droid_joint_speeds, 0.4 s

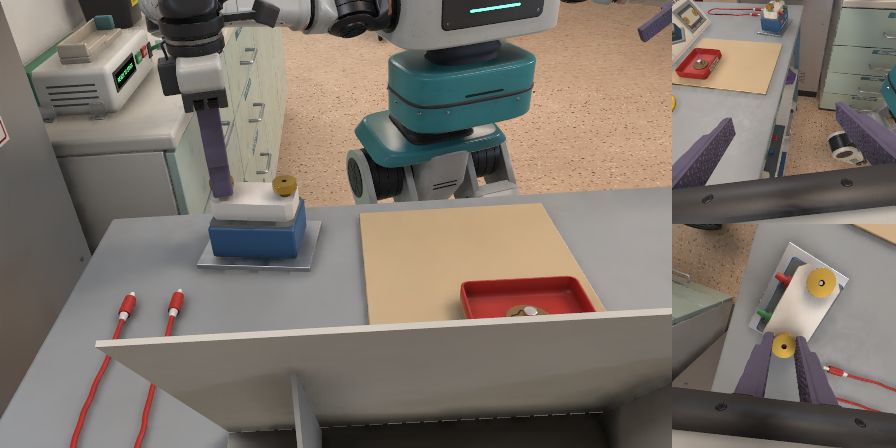R joints 129 79 -110 83 -85 110 -80, 398 -540 102, 0 0 -100, 100 -9 0, 27. L joints 75 48 -44 94 124 -87 141, 451 110 188, -9 -82 -56, -100 4 9, 128. Torso joints 238. Camera 1065 -589 449, -80 24 -55, 32 95 -6

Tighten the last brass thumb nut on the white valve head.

[-0.10, 0.00, 0.12, -0.01, -0.02, 0.02, 2.04, 0.87, 0.00, 0.00, 0.00, 0.00, 0.00, 0.00, 0.00, 0.00, -0.001]
